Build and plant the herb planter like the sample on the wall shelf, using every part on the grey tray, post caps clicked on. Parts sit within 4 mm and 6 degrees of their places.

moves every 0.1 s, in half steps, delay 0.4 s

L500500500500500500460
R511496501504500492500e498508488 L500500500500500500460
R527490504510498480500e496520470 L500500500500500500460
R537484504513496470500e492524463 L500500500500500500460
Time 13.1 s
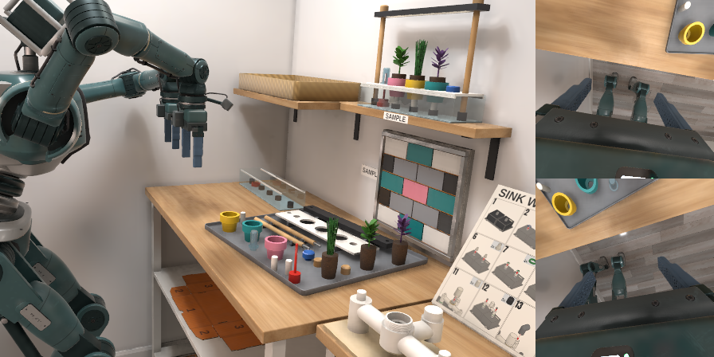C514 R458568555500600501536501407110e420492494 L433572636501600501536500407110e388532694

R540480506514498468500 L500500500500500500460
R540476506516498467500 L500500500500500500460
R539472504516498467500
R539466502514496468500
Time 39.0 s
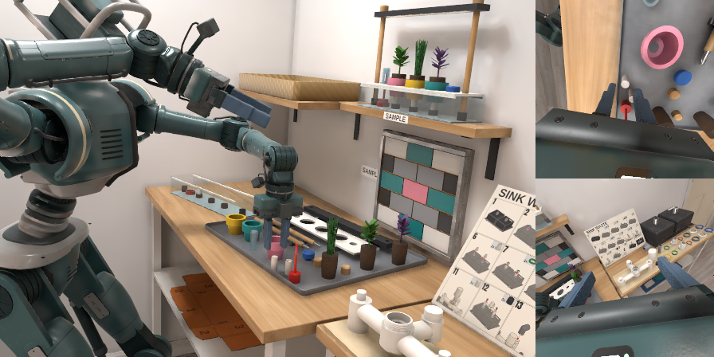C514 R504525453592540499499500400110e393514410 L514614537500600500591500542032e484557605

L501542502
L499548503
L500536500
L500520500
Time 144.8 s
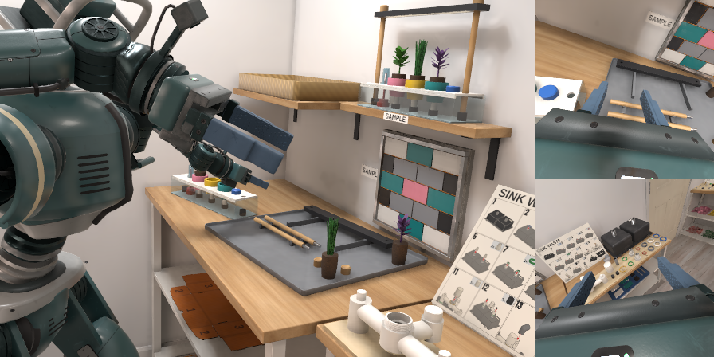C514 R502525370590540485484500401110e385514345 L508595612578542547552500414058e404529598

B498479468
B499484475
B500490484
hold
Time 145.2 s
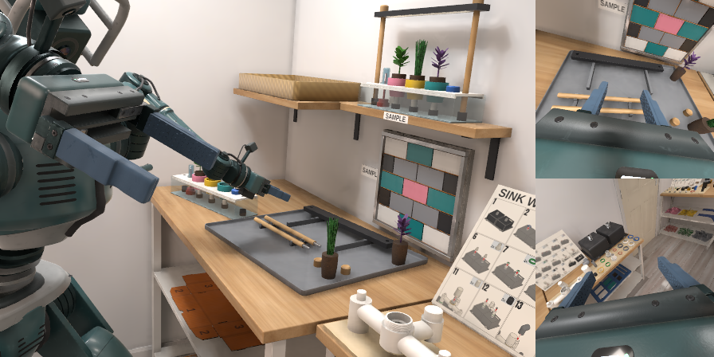C514 R484525348588540474472501404110e368514338 L520595587583542537540500409058e415529587

hold
hold
hold
hold
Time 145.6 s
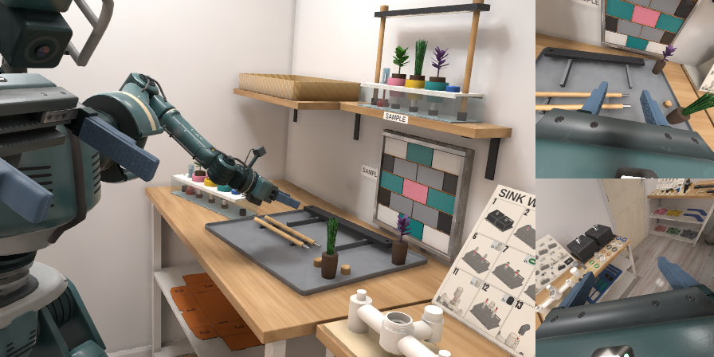C514 R473526337586540469465501406110e354514334 L525595573585542531534500406058e421529579

hold
hold
L505502484
L509504463
L512510443500496500500
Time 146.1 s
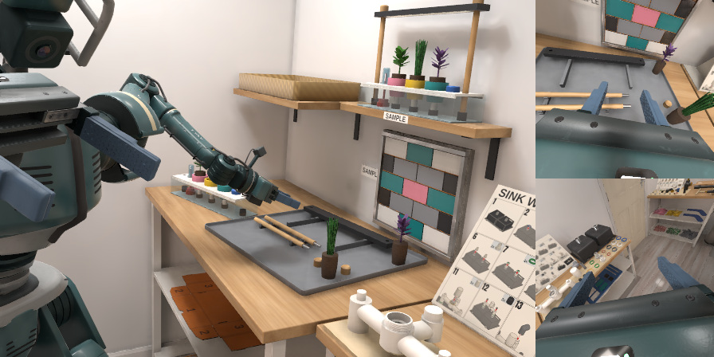C514 R474525337586540469465500406110e355514335 L525595574585542531534500406058e421529579

L515516432500492500500
L515524419500488500500
L513528413500484500500
L512528410500478500500
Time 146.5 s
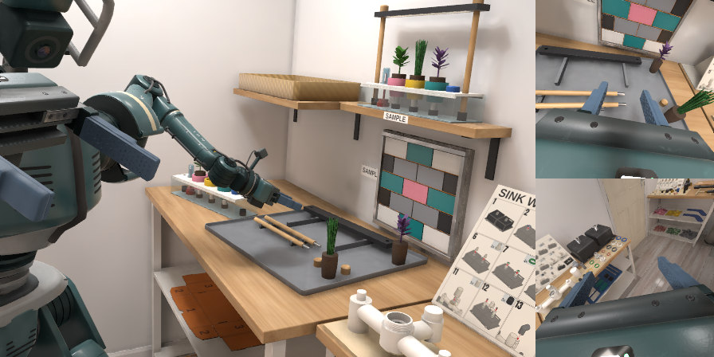C514 R474525337586540469465500406110e355514335 L527596567585542532536500407058e426531580

L512528411500476500500
L517526412501476502500
L522522415501478502500
L528518425500480500500
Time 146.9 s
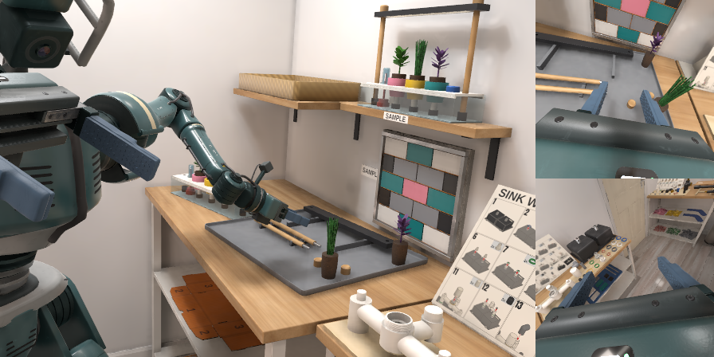C514 R474525337586540469465500406110e355514335 L529601551581542540544500410058e442538580

L531518441500484500500
L529518467500490500500
L525516487500496500500
L516508499
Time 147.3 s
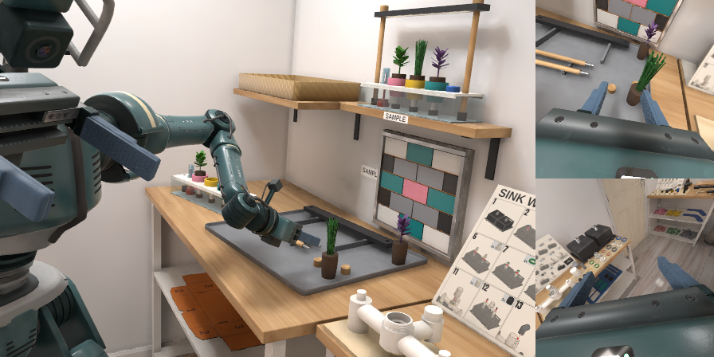C514 R474525337586540468465500406110e355514335 L534606532573542553558500419058e472549570

hold
L500500500
hold
hold
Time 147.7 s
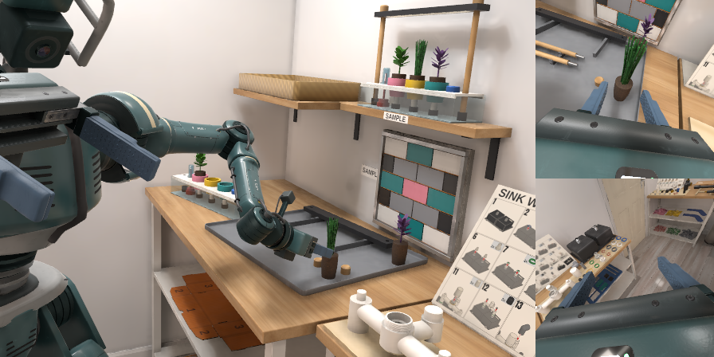C514 R474525337586540469465500406110e355514335 L540609526570542558564500423058e484554560

L510508511
L520514523
L529518528
L530520528
L526516521
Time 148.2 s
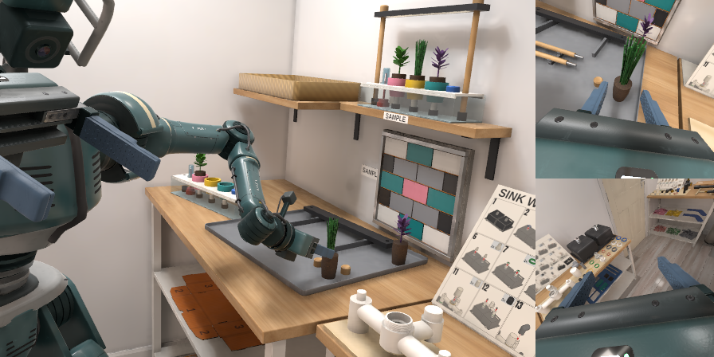C514 R474525337586540469465500406110e355514335 L540610526570542558564500423058e484554560

L518510515
L511506507
hold
hold
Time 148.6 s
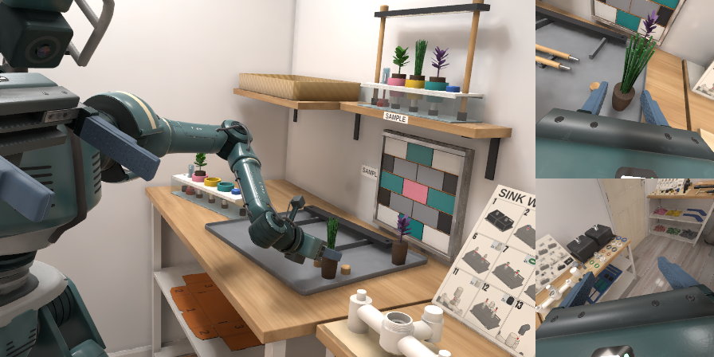C514 R474525337586540469465500406110e355514335 L547614533570542558564500423058e483554561

L500500500500500500497
hold
hold
L500500500500500500497
hold
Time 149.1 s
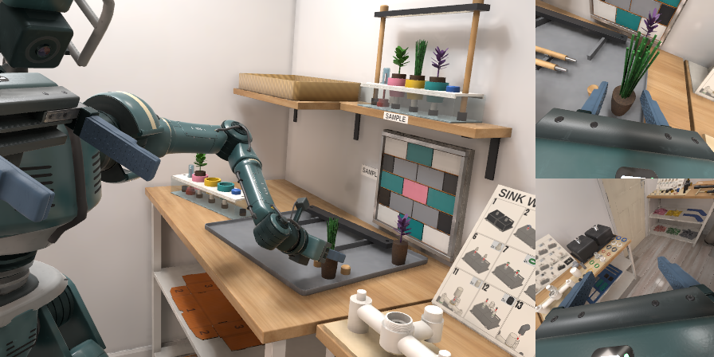C514 R474525337586540469465500406110e355514335 L548614534570542558564500423058e483554561

L500498500500500500497
hold
L500500500500500500497
hold
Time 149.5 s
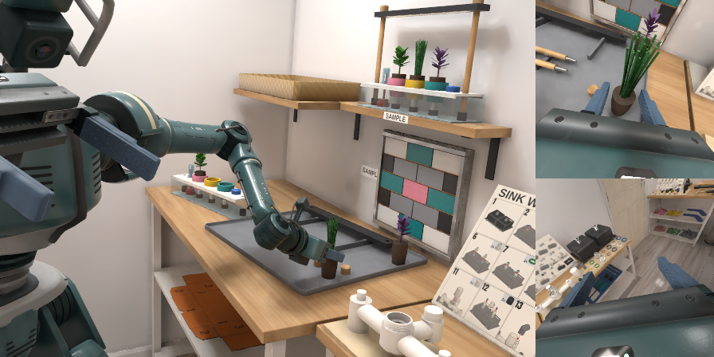C514 R474525337586540469465500406110e355514335 L548615534570542558564500423052e483554561

L500500500500500500497
hold
L500500500500500500497
hold
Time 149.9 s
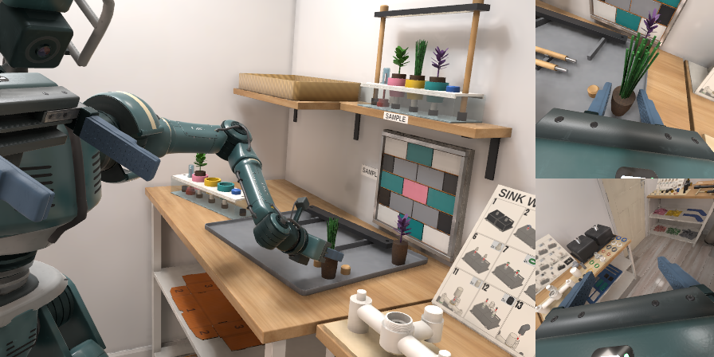C514 R474525337586540469465500406110e355514335 L548614534570542558564500423046e483554561

L500500500500500500497
hold
L500500500500500500497
hold
